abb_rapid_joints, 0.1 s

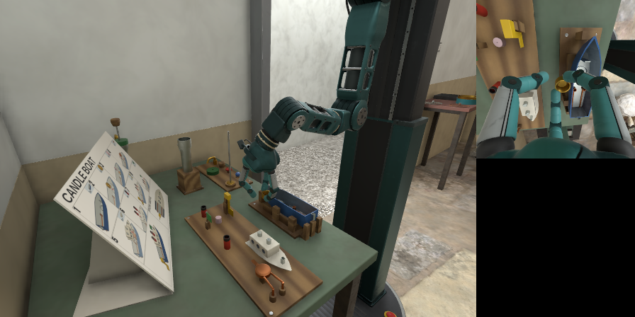R joints -2 0 107 -26 -77 -152, 411 -49 100, -10 -11 -99, -87 50 3, 30, tips 0 -22 152, 20 12 152, -20 12 152. Torso joints 796. Base. Camera 811 435 460, -52 -77 -38, -82 57 -3
MoveAbsJ [-2.4,-0.5,107.1,-25.9,-77.2,-151.6], vmax, fine, tool0;
g_MoveTo 29.5;
Set_thumb [0.0,-22.2,152.3];
Set_index [20.3,11.7,152.3];
Set_middle [-20.4,11.8,152.4];
Set_torso [796.2];
Set_base [0.0,0.0,0.0];

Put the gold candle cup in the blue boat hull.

MoveAbsJ [-3.2,-6.9,113.7,-24.3,-77.1,-155.8], vmax, fine, tool0;
g_MoveTo 25.9;
Set_index [18.1,10.2,151.6];
Set_middle [-18.0,10.2,151.6];
Set_base [-0.2,0.0,0.0];
